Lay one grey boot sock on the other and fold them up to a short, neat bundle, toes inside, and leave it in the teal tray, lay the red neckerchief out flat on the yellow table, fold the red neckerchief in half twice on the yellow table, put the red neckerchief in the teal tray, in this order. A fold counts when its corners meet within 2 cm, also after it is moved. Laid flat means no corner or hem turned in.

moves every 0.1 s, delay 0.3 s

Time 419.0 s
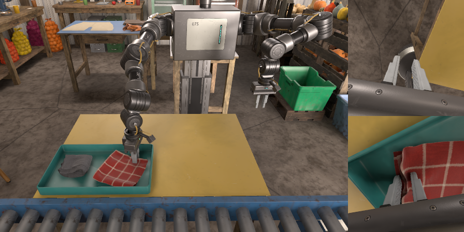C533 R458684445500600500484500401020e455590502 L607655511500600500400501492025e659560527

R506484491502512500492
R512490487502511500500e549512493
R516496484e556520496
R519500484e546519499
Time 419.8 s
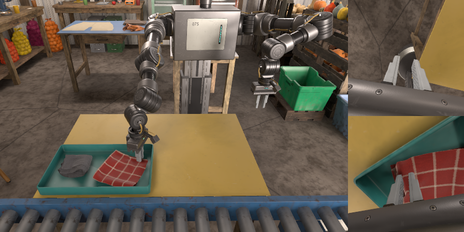C533 R466678438500600502472502404012e474593500 L608655510500600500400500492025e659560527

R499501500500500500500
hold
hold
hold
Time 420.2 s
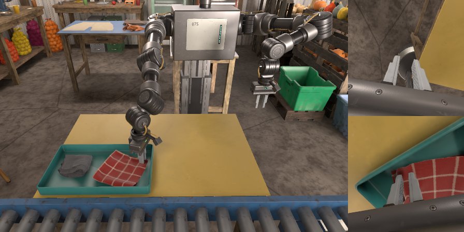C533 R467678437501600503472503404012e475593500 L607655511501600500400501492025e659560527

R500499500 L500499500
R500499500e500500499 L500499500e502502501
Re499501499 L500499500e502503502
R500499500e497502498 Le502505503
Re496502498 Le501504504
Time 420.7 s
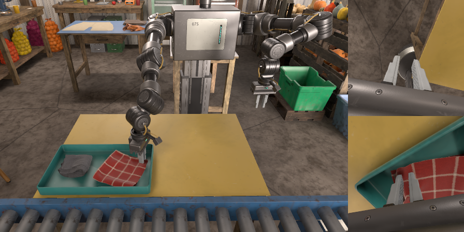C533 R467678438501600503472503404012e474593500 L608654511501600500400501492025e660560527

Re495502498 Le502505505
Re496503498 Le501505505
R500500501e496503499 Le501505504
Re497503499 L500500500e501504503
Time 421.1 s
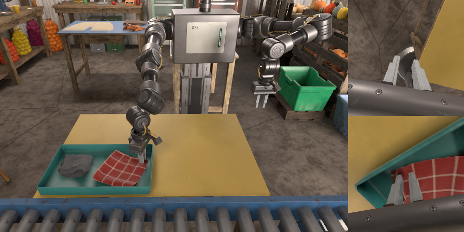C533 R467678437501600502472503404012e473593500 L607654511500600500400500492025e660561528

L500501500
L500501500
hold
hold
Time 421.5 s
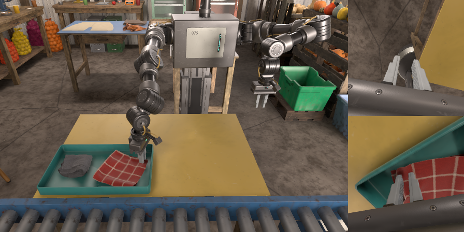C533 R467678438501600502472503404012e472595499 L608655511500600500400500492025e660564530

hold
R501502496499500500500
R502505493
R503509494499500500500
R502512498
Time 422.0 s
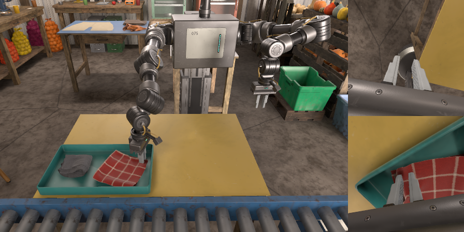C533 R467678437501600502472502404012e472595499 L607655511500600500400501492025e660564530

R501513500
R499512500
R499509500
R500506500500500500507
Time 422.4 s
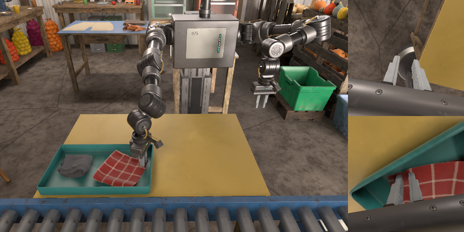C533 R468683436501600501472502404012e475599499 L608655510500600500400500492025e660564530

R501503501
R501502503501500500510
R501501504
R501501504501500500507
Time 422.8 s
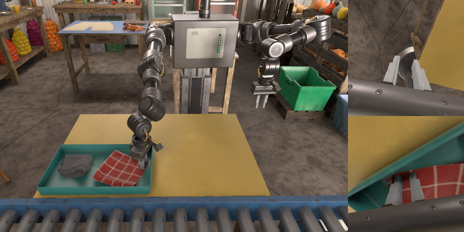C533 R468685436501600501472502404019e475601500 L608655511500600500400500492025e660564530

R501501505
R501501505501500500506
R501502505
R501502505500500500507
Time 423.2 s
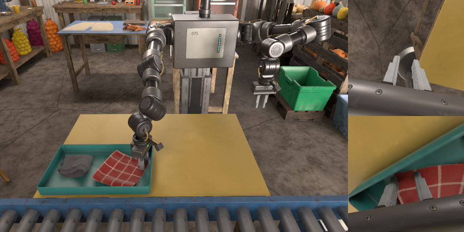C533 R468685437501600502472502404033e474600500 L608655511500600500400500492025e660564530

R501502505
R501502505500500500506e491497501
R501501506e492498500
R501501505e492497500
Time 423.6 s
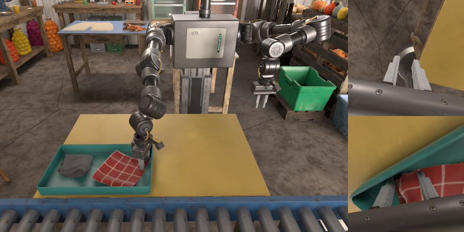C533 R468685439500600502472502404046e472598499 L608655511500600500400500492025e660564530

R501501504e495498501
Re497498500
R500496502e496495500
R499489502500500499500e490491500
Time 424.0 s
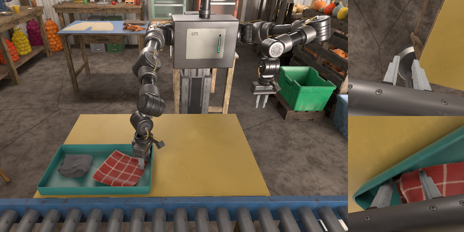C533 R469685440500600502472502404052e469597499 L608655511500600500400500492025e660564530

R497479504499500500500
R496473506498500500500
R497478506
hold
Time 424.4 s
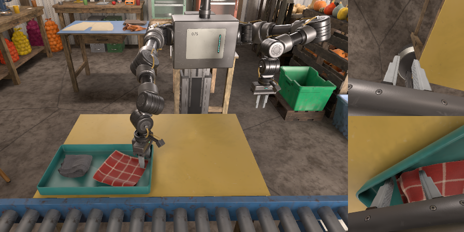C533 R468681441500600501472501404052e465593500 L608655510500600500400500492025e660564530

hold
hold
hold
hold
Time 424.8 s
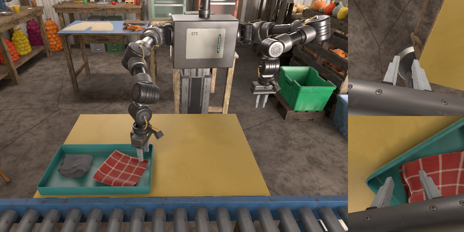C533 R468676442500600500472500404052e458588500 L607654511500600500400501492025e660564530

hold
R499500501
hold
hold
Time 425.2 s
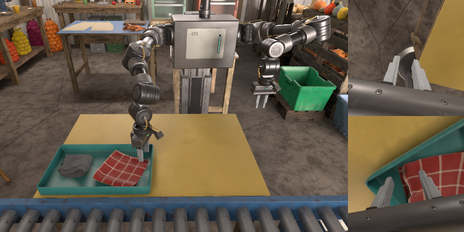C533 R468676442500600500472500404052e458588500 L607654511501600500400501492025e660564530

hold
R500503494500500500484
R500506487500500500472
R500509486
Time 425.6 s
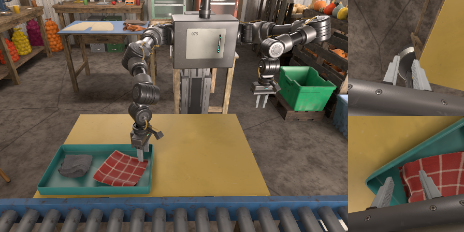C533 R467676442500600500472500404052e458588501 L607655510500600500400501492025e660564530

R499508489
R499509495
R499510498499500500504
R500513501500500500500
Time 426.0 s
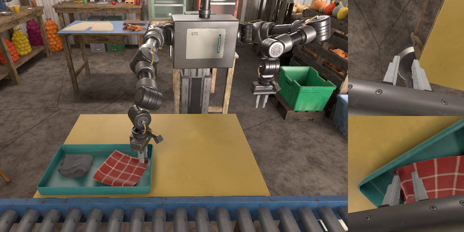C533 R467679438500600500472501404024e469594499 L608655510500600500400500492025e660564530

R500512501500500500508
R501509502
R501507502501500500504
R500505503
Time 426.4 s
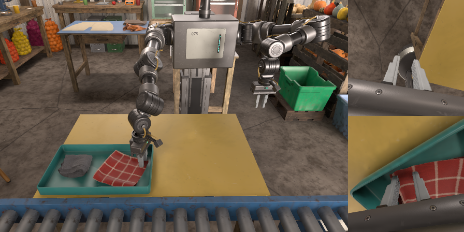C533 R467683438501600500472500404032e472598499 L607654511501600500400501492025e660564530

R500502502500500500500
R501502502499500500500
R501502501499500500497
R500501500499500500497
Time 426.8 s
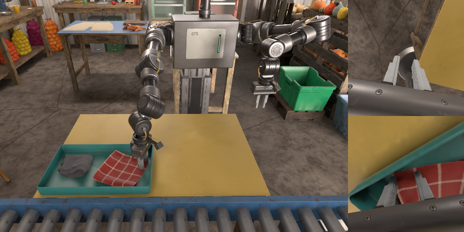C533 R467685438500600501472501404036e472600499 L608655511500600500400500492025e660564530

R500501499500500500492
R499501498
R500502498500500500497
R499501498
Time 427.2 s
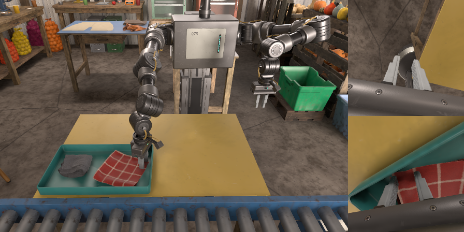C533 R467685438500600499472500404028e470599499 L607655511500600500400500492025e660564530

R499501498
hold
hold
R500498499
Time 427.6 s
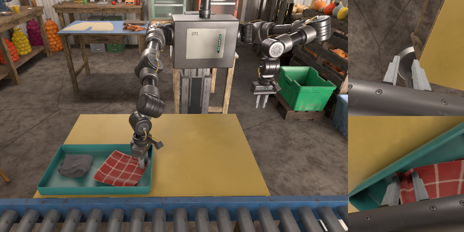C533 R467685438500600500472500404025e472600500 L608655511500600500400500492025e660564530

R500494499
R500488499e500493499
R500483502500500500525e496489499
R500481509501500500500e476477500
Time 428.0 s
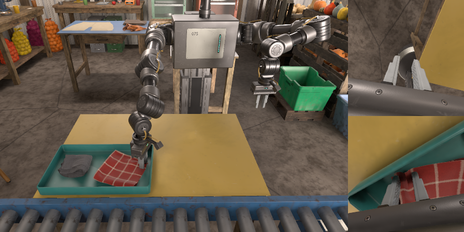C533 R467684437500600500472500404025e472599499 L608655510500600500400500492025e660564530

R500480514
R500485512500500500500
hold
hold
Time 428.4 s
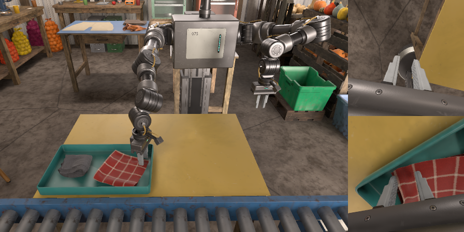C533 R467678440500600500472500404050e464592500 L608655510500600500400500492025e660564530

hold
hold
hold
hold
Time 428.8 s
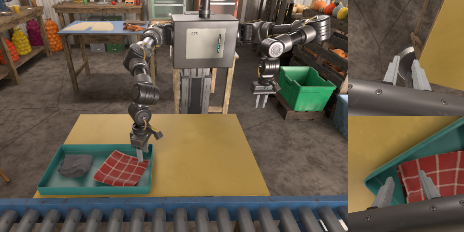C533 R467676441500600500472500404050e460589500 L608655510500600500400500492025e660564530

R494503498496500501476
R490505496493500502500
R488508494494500502500
R489510494
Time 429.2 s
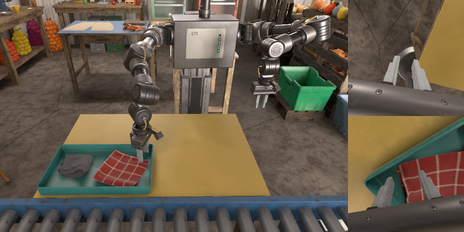C533 R467676441500600499472499404050e458589500 L607655511500600500400500492025e660564530

R492512496
R497511498
R500510501
R500508502
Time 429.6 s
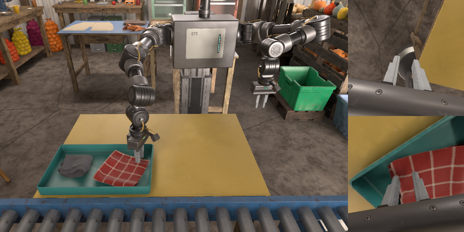C533 R462680439498600494472493404026e455591501 L607654511501600500400501492025e660564530

R500507503
R500505504
R499503505
R497501505
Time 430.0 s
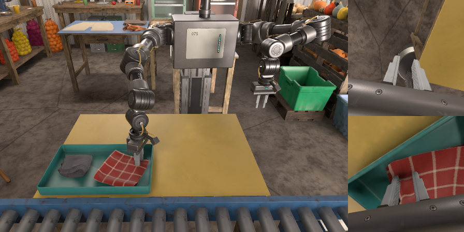C533 R462683440498600493472493404026e455593501 L607655511501600500400501492025e660564530

R496500505
R497499506
R498497504
R499494502
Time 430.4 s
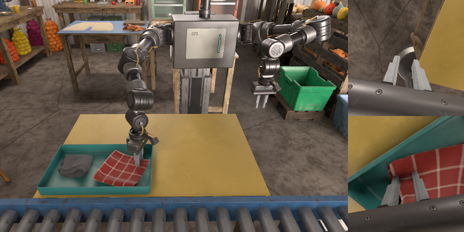C533 R462684441498600493472493404026e451593502 L607655510500600500400500492025e660564530

R501490500
R503485500500500499520
R511481500503500499500
R517480502505500498500
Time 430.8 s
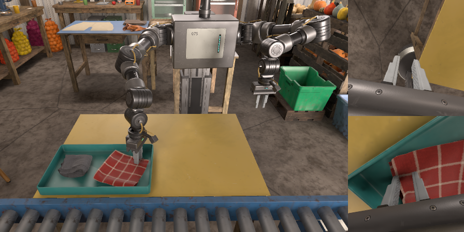C533 R461682442498600493472493404026e449592503 L607655510500600500400501492025e660564530

R516486501
hold
hold
hold
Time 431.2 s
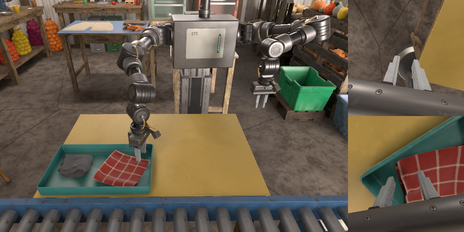C533 R466675443500600497472498404046e453588502 L608655510500600500400500492025e660564530

hold
hold
hold
hold
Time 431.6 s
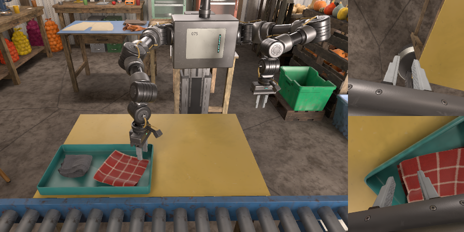C533 R466675443500600498472498404046e454588501 L607654511501600500400501492025e660564530

hold
R500500499
R500500499
hold
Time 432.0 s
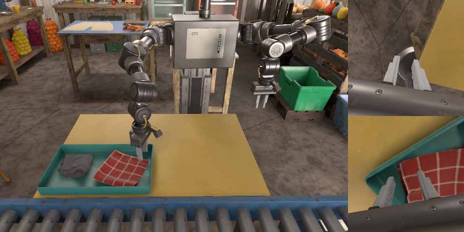C533 R466675443500600498472498404046e454588501 L607655510500600500400501492025e660564530

hold
hold
R491501506494500502484e468501509
R482501511487500504472e440500519
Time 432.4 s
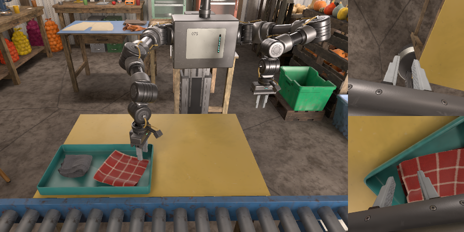C533 R466675442500600498472498404046e454588501 L608655510500600500400500492025e660564530

R475500515482500505500e429501527
R474502516480500505487e438503529
R479505512480500506500e451507527
R485509507481500506500
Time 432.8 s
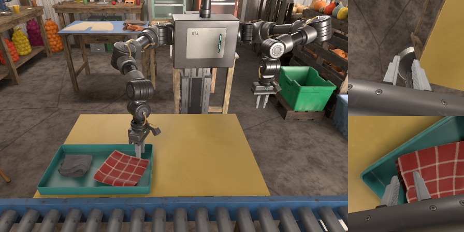C533 R461676446495599484472483405018e437588507 L608655510500600500400500492025e660564530

R492509500486500504500
R494512498
R497512495
R498513495500500500495
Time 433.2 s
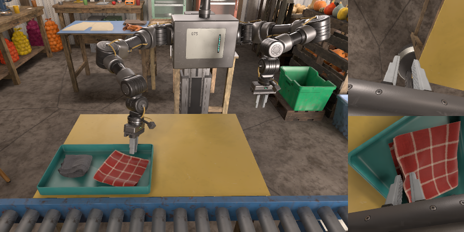C533 R454679449488591461474459413016e422591516 L608655511500600500400500492025e660564530

R500509496
R500505498500500500492
R500502499
R499502500500499500495
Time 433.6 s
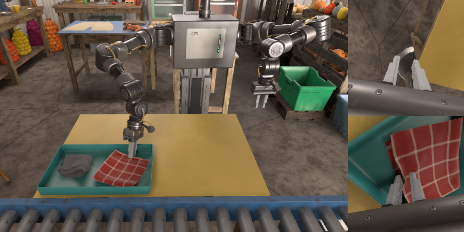C533 R453683447488591459474457413011e423594516 L607655510500600500400501492025e660564530

hold
R500502500
hold
hold
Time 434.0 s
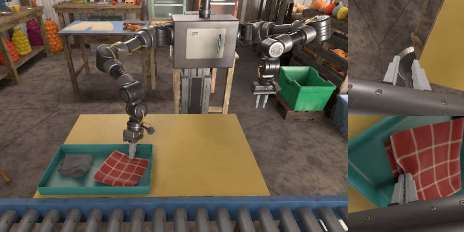C533 R453684447488590459475457413002e423595516 L607655511500600500400501492025e660564530

R499500501
R499499501
R497498502
R496498503
R495499503
R495500503
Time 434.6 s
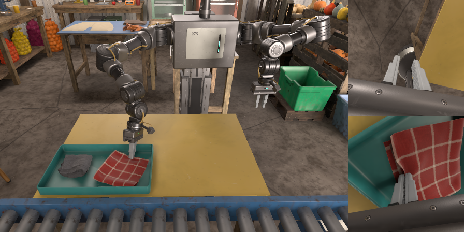C533 R453684447488590459475457413002e422595516 L607655510500600500400501492025e660564530

R496501502
R498502501
R500502500
hold
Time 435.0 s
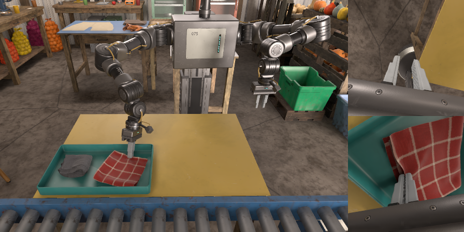C533 R451683448488590459475457413002e421594517 L607655511500600500400501492025e660564530

hold
R500501500500500500510
R500500501500500500514
R500498501
R500496502501500500507
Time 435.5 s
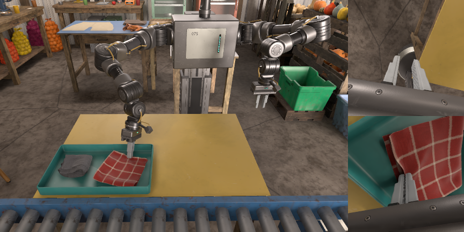C533 R451684448488590459475457413002e421595517 L608655511500600500400500492025e660564530

R501492503
R502486505503500499512
R506475507508500497500
R509466508514500496515
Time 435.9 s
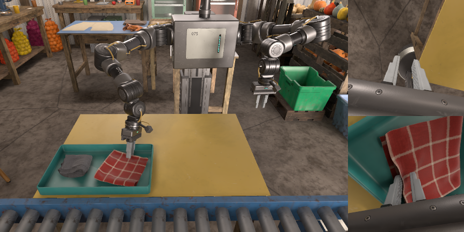C533 R451683449488591459475458413018e420594517 L607655510500600500400501492025e660564530

R513459508518500495500
R515457507520500495511e525466485
R515458506519500495500e531461484
R513461506517501495500e532461486
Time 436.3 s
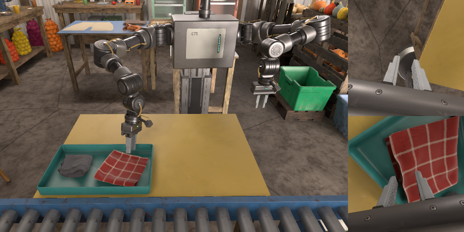C533 R453673451492595471474470408045e423586515 L607654511501600500400501492025e660564530

R508474504511501497500
R503488502
hold
R499501500501500500500
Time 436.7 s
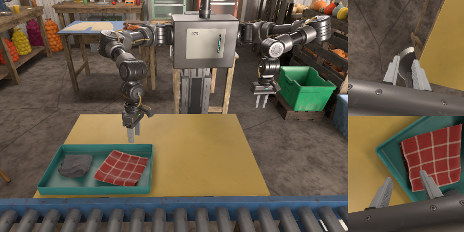C533 R458657454499600494472494404055e434573510 L608655510500600500400501492025e660564530

hold
R500500500
hold
hold
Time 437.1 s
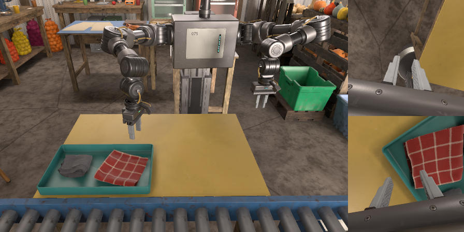C533 R459656454499600496472496404055e435573510 L607655510501600500400501492025e660564530

hold
hold
hold
hold
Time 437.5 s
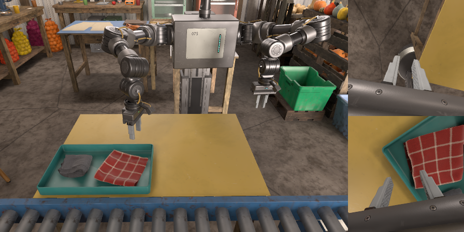C533 R459656454499600497472497404055e435573510 L608655511500600500400500492025e660564530

hold
hold
hold
hold
